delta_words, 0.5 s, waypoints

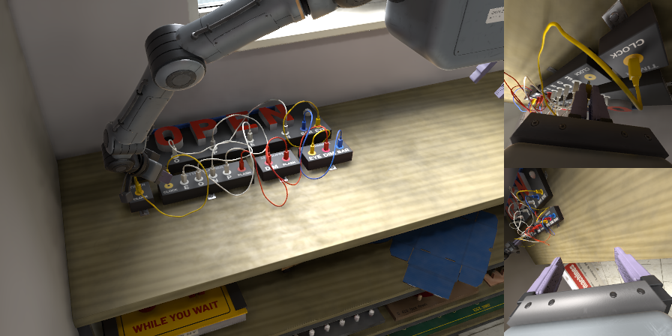R 636 658 1193, -53 85 -5, 84 53 12, 94. L -242 856 1049, 36 76 54, -83 0 56, 11. Base. Camera 897, 0 62 79, 100 0 0

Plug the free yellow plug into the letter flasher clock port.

R right 0 L down 2 tipaway 0 close 11
